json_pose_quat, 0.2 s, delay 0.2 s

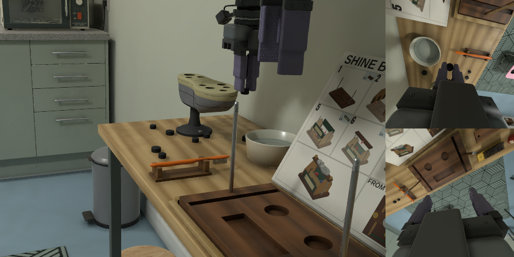R 299 -179 291, 0 0 -100, 0 -100 0, 94. L 333 179 187, 0 0 -100, -95 -32 0, 16. Base. Camera 137 -757 367, 9 96 -28, 100 -8 4
{"right": {"position": [0.299, -0.179, 0.291], "rotation": [0.000, -1.000, 0.000, 0.000], "gripper": 0.094}, "left": {"position": [0.333, 0.179, 0.187], "rotation": [0.002, 0.811, -0.584, 0.000], "gripper": 0.016}, "base": [0.000, 0.000, 0.000]}

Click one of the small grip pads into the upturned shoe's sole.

{"left": {"position": [0.313, 0.269, 0.188], "rotation": [0.000, 0.811, -0.584, 0.000], "gripper": 0.000}}
